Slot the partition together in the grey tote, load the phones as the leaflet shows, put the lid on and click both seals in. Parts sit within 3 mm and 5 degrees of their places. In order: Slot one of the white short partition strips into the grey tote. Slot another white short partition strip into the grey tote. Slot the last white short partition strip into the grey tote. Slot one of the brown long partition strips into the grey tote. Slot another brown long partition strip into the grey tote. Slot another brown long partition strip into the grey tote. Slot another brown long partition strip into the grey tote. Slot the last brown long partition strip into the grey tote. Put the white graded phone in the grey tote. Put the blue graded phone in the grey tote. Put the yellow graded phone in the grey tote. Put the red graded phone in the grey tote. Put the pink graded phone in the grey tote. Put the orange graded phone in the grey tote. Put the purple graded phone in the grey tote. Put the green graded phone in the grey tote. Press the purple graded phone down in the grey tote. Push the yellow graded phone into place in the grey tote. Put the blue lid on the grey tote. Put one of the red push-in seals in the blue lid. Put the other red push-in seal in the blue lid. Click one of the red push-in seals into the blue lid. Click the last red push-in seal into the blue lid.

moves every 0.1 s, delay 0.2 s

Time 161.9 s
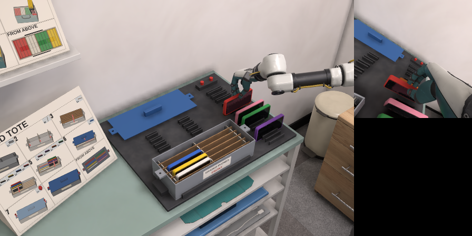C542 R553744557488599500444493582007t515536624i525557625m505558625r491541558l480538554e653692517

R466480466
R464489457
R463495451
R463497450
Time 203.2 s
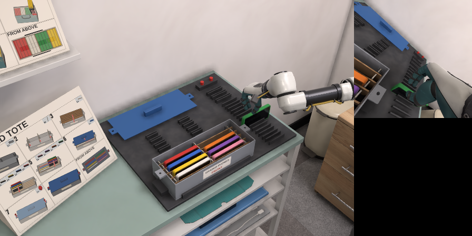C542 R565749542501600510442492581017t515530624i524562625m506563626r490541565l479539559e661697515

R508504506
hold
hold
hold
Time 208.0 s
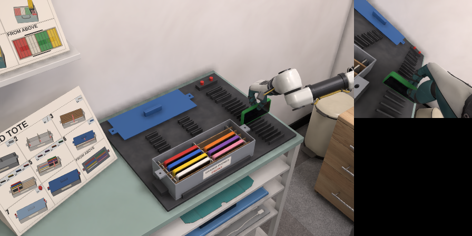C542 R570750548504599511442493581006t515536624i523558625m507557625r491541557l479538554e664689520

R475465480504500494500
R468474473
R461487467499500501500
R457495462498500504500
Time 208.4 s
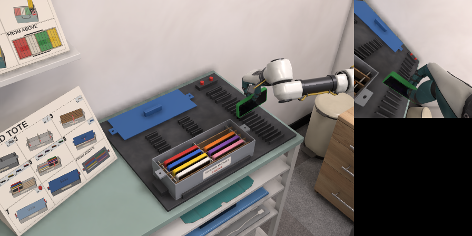C542 R562735542512598517442493581006t515536624i523558625m507557625r491541557l479538554e654695515

R455501460497500505500
R455502460497500505500
R455502461496500506500
R458502463497500506500
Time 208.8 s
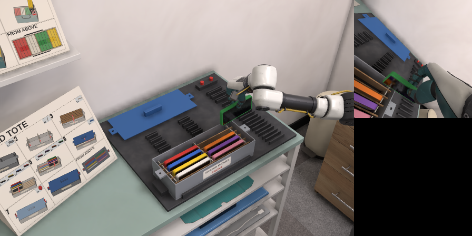C542 R546734528508599513442494581006t515536624i523558625m507557625r491541557l479538554e635711494

R468507471498500505500
R480511481499500503500
R492508492
R499502497
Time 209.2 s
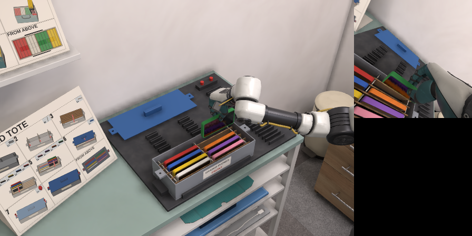C542 R530737515502600510443493582006t515536624i523558625m507557625r491541557l479538554e621713477

hold
hold
hold
hold
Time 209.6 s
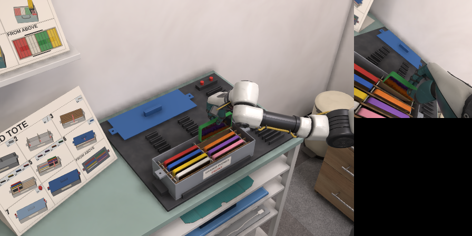C542 R529739514501600509443493582006t515536624i523558625m507557625r491541557l479538554e620713475

hold
R501497499
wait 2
R502501498500498501500
R503507497500497502500
R504517497
R503523498
R502527499
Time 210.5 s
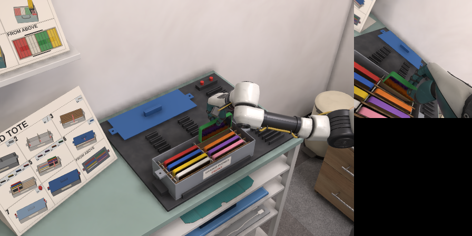C542 R529740513500600509441492581006t515536624i523558625m507557625r491541557l479538554e621714475

R500525499
R501521499
R501515498
R502507499
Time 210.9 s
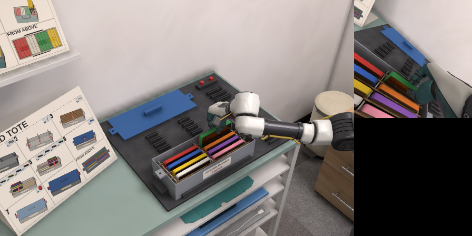C542 R530750513499600509441492580006t515536624i523558625m507557625r491541557l479538554e623716474

R501501499
hold
hold
hold
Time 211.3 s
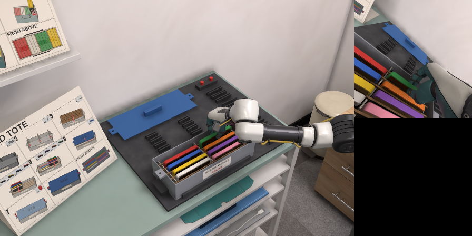C542 R530755513499600509441492580006t515536624i523558625m507557625r491541557l479538554e624717473

Rt502523491i498488496m499488495
Rt500501500i500499500m500499500
Rt500498500i500502500m500502500
Rt500496499i500504499m499504499
Rt500496499i500505499m499505499r500499502l500500501
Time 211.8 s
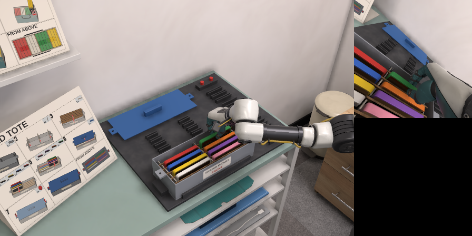C542 R530755513499600509441492580009t515534625i523559626m508558626r491541557l479538554e624717473

Rr500500504l500500502
Rt500498501i501501501m499502500r500499503l500501504
Rr499501505
Rm500499500r499500504l500500503
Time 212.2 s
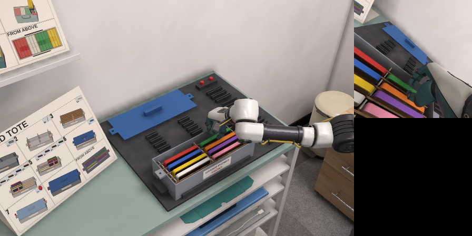C542 R530755513499600509441492580018t515531624i523563625m507563625r491541560l479538555e624717473

Rl500500502
Rr500500502
Rt499499500r500500502
R501493500
R502482501
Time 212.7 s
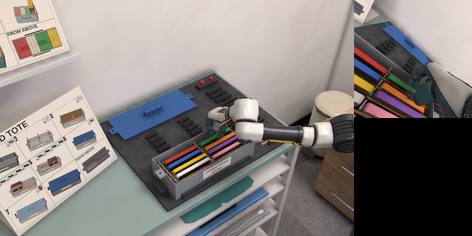C542 R530754513499600509441492580017t515531624i524563626m507563625r490541565l479539559e624717473

R504474511
R509474526499501501500
R514482540499502501500
R517489548499503501500
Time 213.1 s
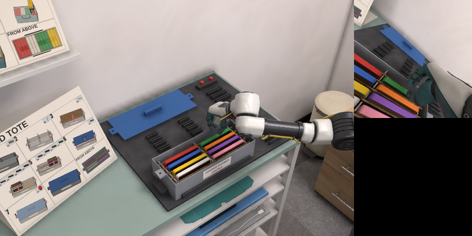C542 R530749516499600509441492580017t515530624i524563626m507563625r490541566l479539559e624716475

R518493552499503501500
R518495552499503501500
R518495552499504501500
R517495551499504501500
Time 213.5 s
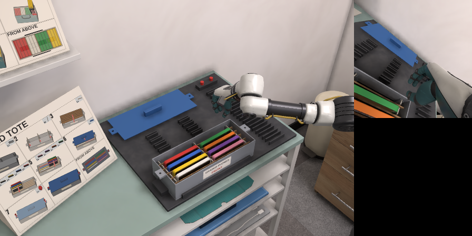C542 R536745534498600507444493582017t515530624i524563626m507563625r490541566l479539559e629711489

R517495551499503501500
R517495550500503501500
R516496544500503501500
R512496533
